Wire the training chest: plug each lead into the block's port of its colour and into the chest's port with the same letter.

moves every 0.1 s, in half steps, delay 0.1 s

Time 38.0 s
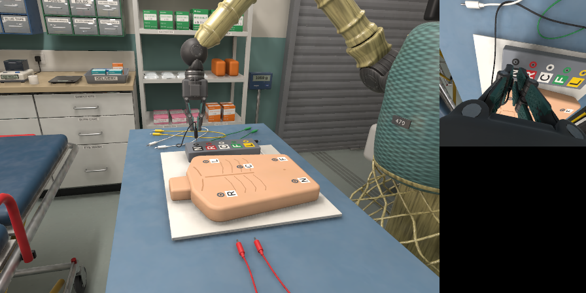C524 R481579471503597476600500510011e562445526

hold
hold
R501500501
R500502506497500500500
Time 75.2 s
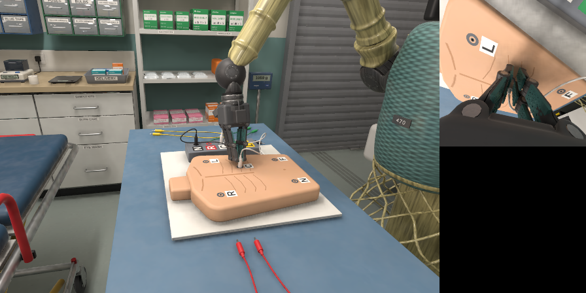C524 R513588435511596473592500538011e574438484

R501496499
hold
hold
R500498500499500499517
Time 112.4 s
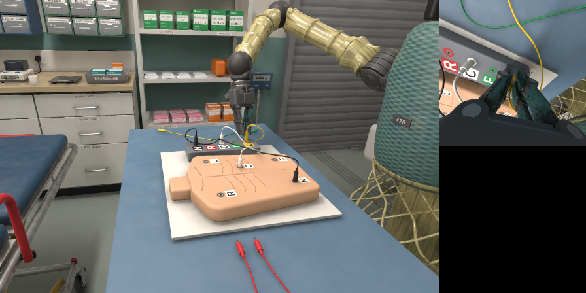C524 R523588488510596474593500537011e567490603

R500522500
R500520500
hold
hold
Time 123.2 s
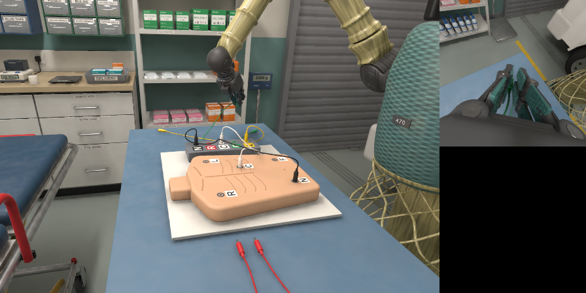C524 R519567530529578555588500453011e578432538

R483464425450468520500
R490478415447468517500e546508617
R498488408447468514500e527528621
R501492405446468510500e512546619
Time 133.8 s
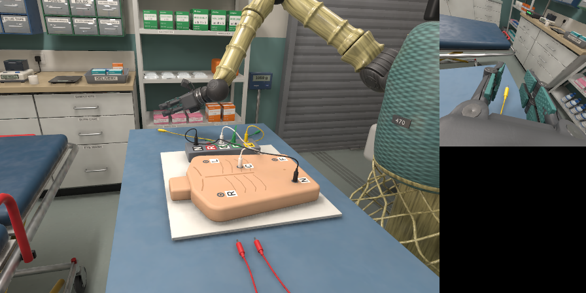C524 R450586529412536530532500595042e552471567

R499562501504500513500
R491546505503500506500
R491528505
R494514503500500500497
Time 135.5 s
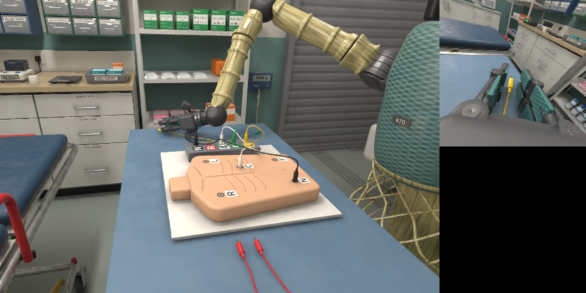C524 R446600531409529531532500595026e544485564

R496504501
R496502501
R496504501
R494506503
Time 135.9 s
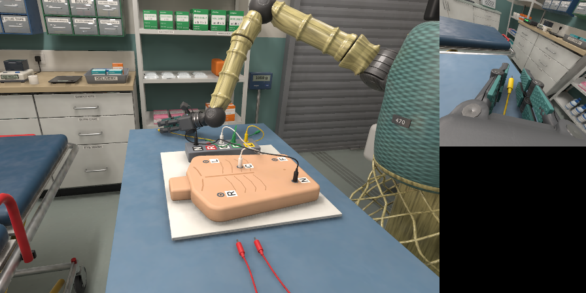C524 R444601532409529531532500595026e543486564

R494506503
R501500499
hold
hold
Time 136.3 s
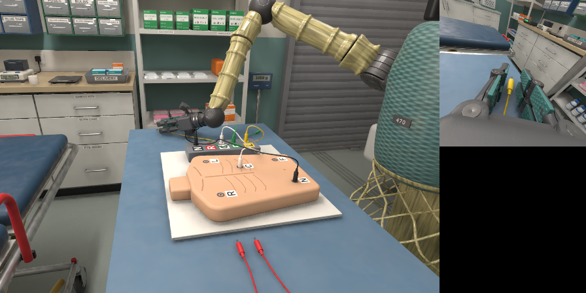C524 R444602532409529531532500595026e543486564

hold
hold
hold
R503500500500500500474
hold
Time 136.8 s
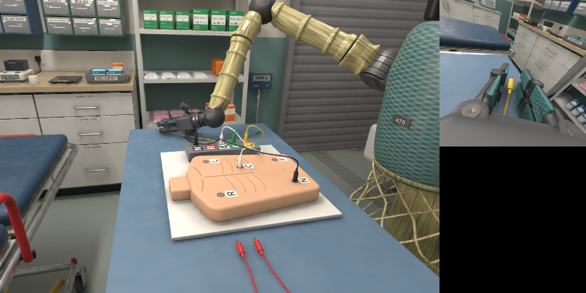C524 R444602532409528531532500595025e543486564

hold
hold
hold
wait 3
R500490497
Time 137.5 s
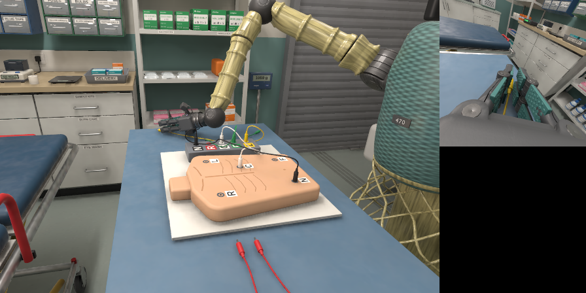C524 R444602532409529531532500595011e543486564

R501478499499500499500
R506456497497502497500
R516438493497504494500
R531422484496508487500e541428502
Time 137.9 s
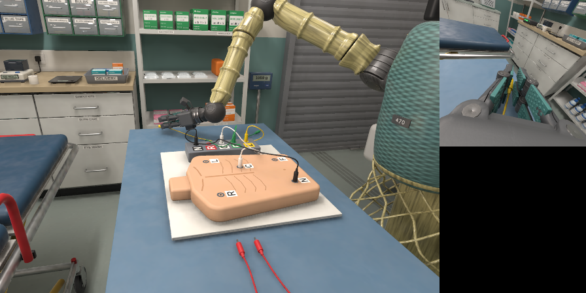C524 R446593531410531531533501594011e547479567

R547412477493512481500e551412495
R563406467491516476500
R576408463488518470500
R580408462485520467500
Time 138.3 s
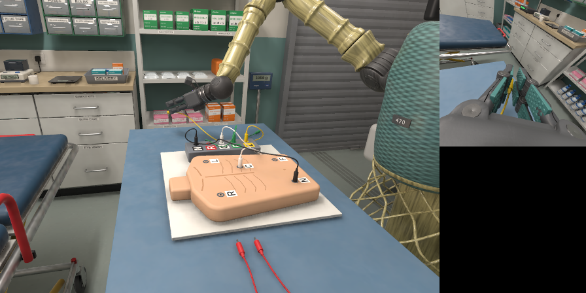C524 R459574526421548537543501590011e560460567

R580406459484522466500
R581408458482522467500
R583412454481522468500
R583426445479520470500
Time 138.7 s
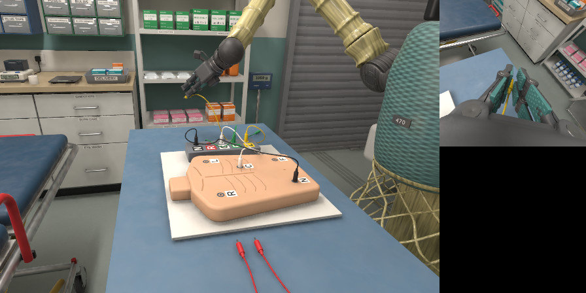C524 R476555517441570540557501582011e576445568

R585440435478520468500
R586454423477522470500
R588464413477522470500
R590470408477520473500
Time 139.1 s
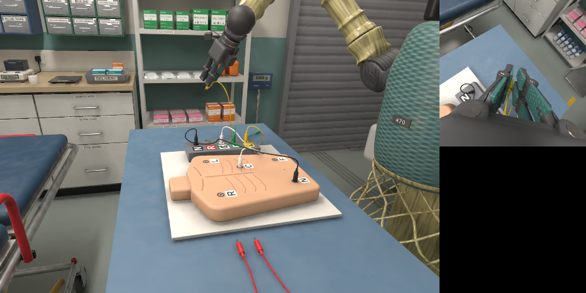C524 R495544501463587534568501573011e582440567

R587474406474520473500
R574480401472520474500
R553490396472520474500
R525502387471522475500
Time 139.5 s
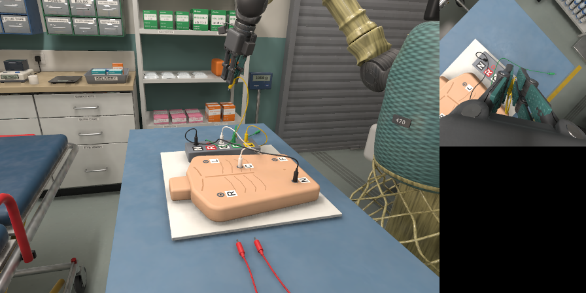C524 R511540480484597520578500562011e580439563

R498512383469522477500e437534463
R473524388466520480500
R450538399465520481500
R432548415466520482500
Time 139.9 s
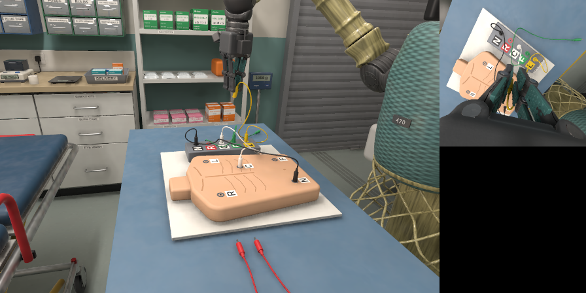C524 R506544456501600499587500549011e566447554

R422558428468520484500
R428566442472518488500
R442572454476514492500
R465576461483510497500
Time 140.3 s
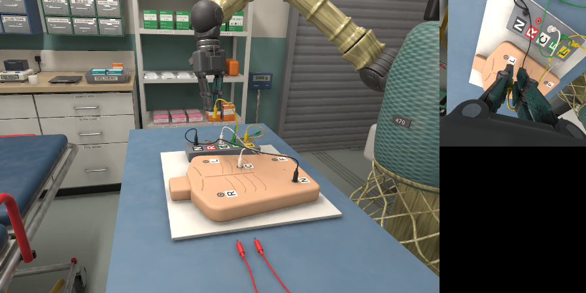C524 R492558443510597479592499538011e551462549

R487578466490506498500
R501572472
R506564477
R507544485
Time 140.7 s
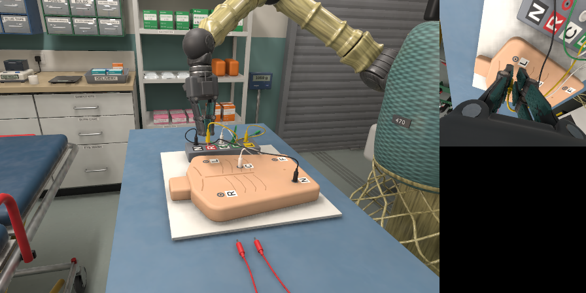C524 R491573437510596475593500536011e545470545

R506524492
R504510496
hold
R499502499
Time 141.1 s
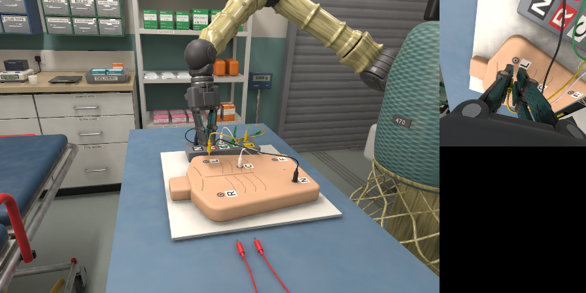C524 R491577436510596474593500536011e544471543

hold
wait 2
R501500501
R500504503
R497506506
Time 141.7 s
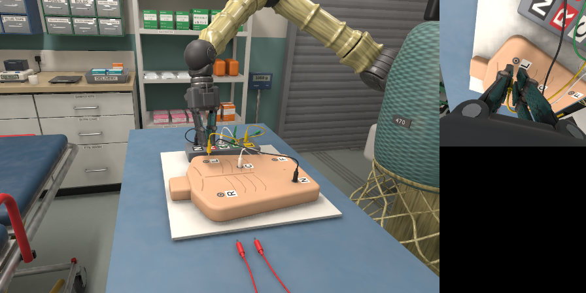C524 R491577436510596474593500536011e544471543

R497506508
R497506508
R498506507
R497506506503502500500
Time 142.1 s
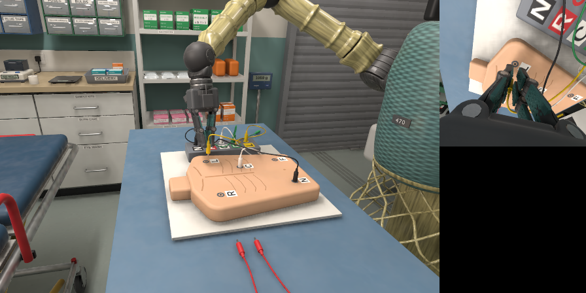C524 R490579438510596474593500536011e543472545

R497506506
R498506507500500500500
R497506508
R497506508
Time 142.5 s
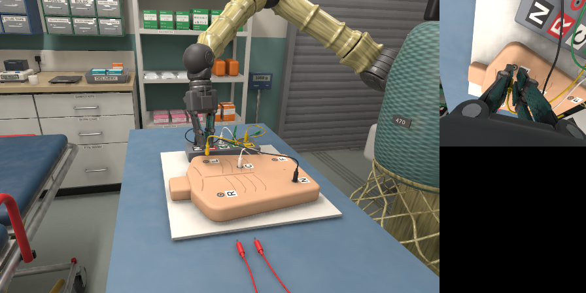C524 R490580439510596475593500536011e543473545

R498506507
R498506507
R497506506
R497506506
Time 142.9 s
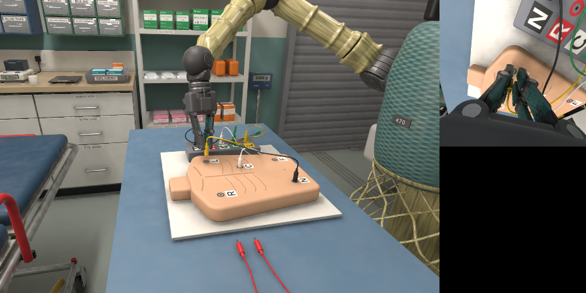C524 R489582441510596475593500536011e543473546

R498508504
R500508503
R500510503
R501510501
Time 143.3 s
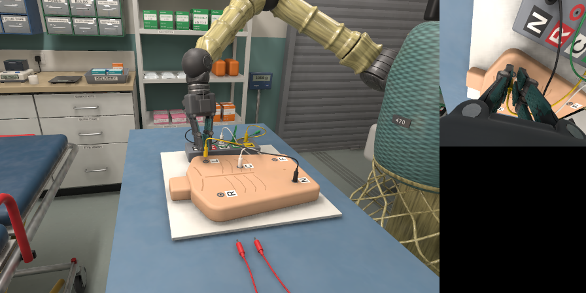C524 R489584442510596475593500535011e543474546

R500510500
R501510499
R500514500
R499514499
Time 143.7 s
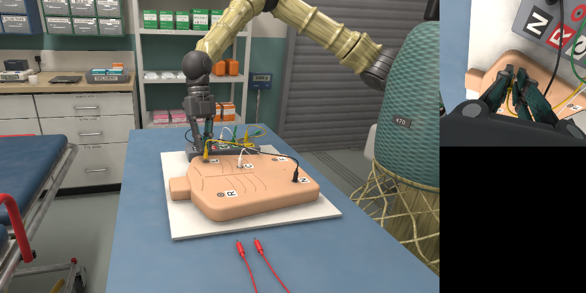C524 R489586442510596475593500536011e542475546

hold
hold
hold
R499506499
R500510500
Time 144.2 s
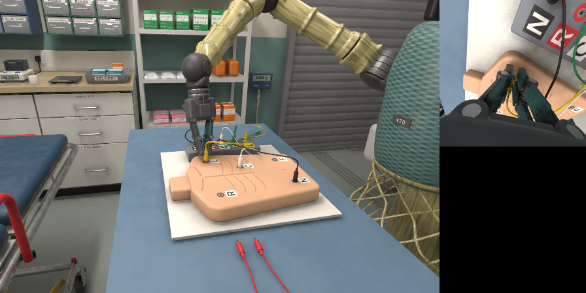C524 R489586442510596475593499536011e542476546

R500514500
R500518500
R500520500
R500522500
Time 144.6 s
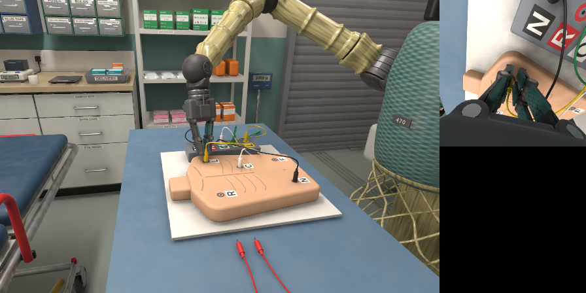C524 R489588442510596474594500535011e541477547

R500520500
R499524501
hold
hold
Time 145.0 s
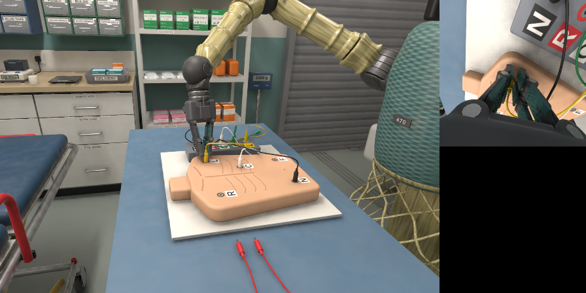C524 R489588442510596473593500536011e541477547

R500510500
R500500500
R501496499
hold
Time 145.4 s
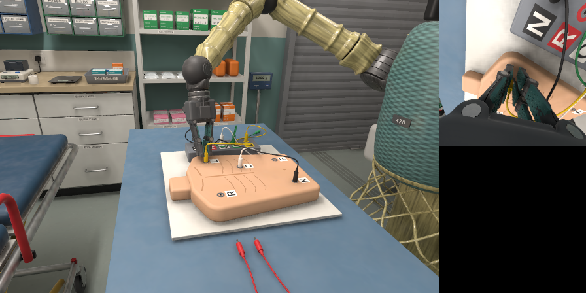C524 R489588442510596474593500536011e542476546

hold
R500496500500500500517
hold
hold
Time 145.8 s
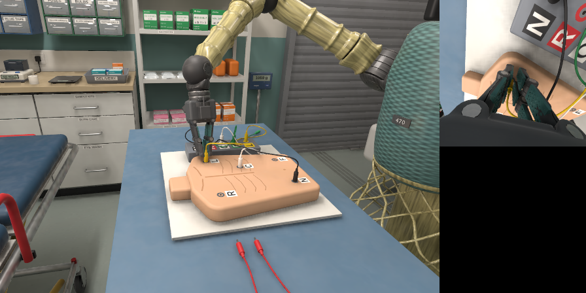C524 R489588442510596475594500535014e542476546

hold
R501496501
R498486504
R498466513501500501500
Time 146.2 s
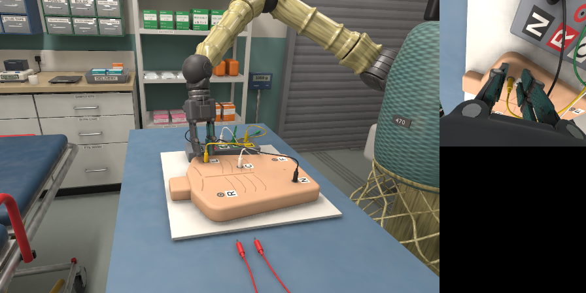C524 R489587443510596475594500535028e542475547

R500448520
R506432533506504503500
R516420548513510505500
R528414561520514506500
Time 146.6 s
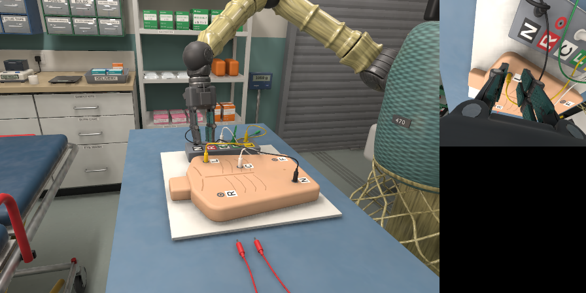C524 R489575449507597477594501533028e549466552

R542418573525520506500
R552432583531526506506
R557450595535530505500
R562472599541536502513
